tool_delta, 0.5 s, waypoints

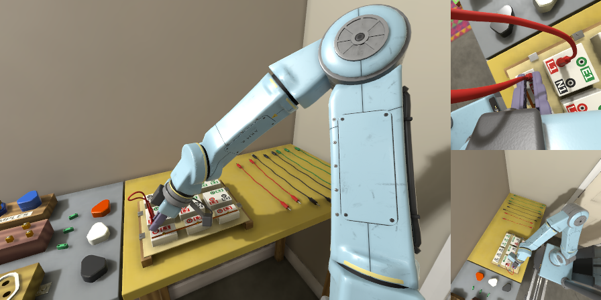R -178 353 373, -62 78 -10, -15 1 99, 10. Camera 426, -2 41 91, 100 4 0

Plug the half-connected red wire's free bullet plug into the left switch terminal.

R489501513500500500490
